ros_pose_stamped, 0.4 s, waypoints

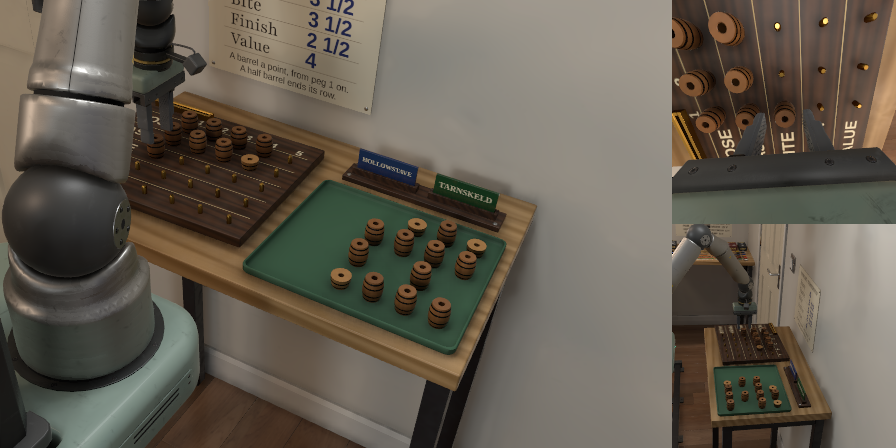R 469 241 934, 0 0 -100, -100 -5 0, 44. Base. Camera -352 -443 1526, 75 31 -59, 44 -89 9
pose: {position: {x: 0.4692, y: 0.2413, z: 0.9337}, orientation: {x: -0.723, y: 0.691, z: -0.001, w: 0.001}}
gripper: {position: 0.0441}
base: {forward: 0.0000, left: 0.0000, turn_left: 0.000}

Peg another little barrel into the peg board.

pose: {position: {x: 0.4706, y: 0.0931, z: 0.9480}, orientation: {x: -0.723, y: 0.691, z: -0.001, w: 0.001}}
gripper: {position: 0.0458}
base: {forward: 0.0000, left: 0.0002, turn_left: 0.000}
